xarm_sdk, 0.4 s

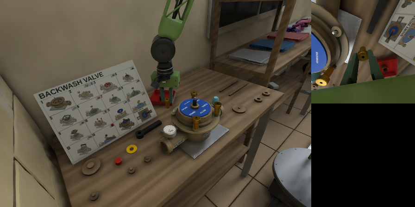R 910 -40 109, 0 0 -100, 96 -28 0, 26. Base. Camera 911 567 529, 7 -82 -57, -99 -1 -11
arm.set_servo_cartesian([909.7, -39.7, 109.1, 179.9, 0.2, 73.7])
arm.set_gripper_position(209)
base.move(0.0, 0.0, 0.0)

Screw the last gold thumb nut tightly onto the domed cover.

arm.set_servo_cartesian([900.7, -8.3, 146.2, 180.3, 0.1, 109.3])
arm.set_gripper_position(162)
base.move(-0.1, 0.0, 0.0)
